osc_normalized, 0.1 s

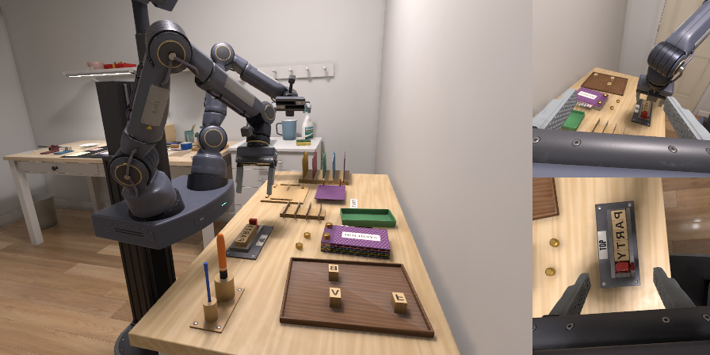R 372 -88 902, 6 -44 -89, -99 -12 0, 79. L 387 228 1102, 37 -92 -16, -93 -38 4, 110. Base. Camera 719 -820 1172, -37 88 -28, 93 38 -4

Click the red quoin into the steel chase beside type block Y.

[-0.002, 0.026, 0.068, -0.019, -0.004, 0.001, -0.43, 0.000, 0.000, 0.000, 0.000, 0.000, 0.000, -1.00, 0.000, 0.000, 0.000]
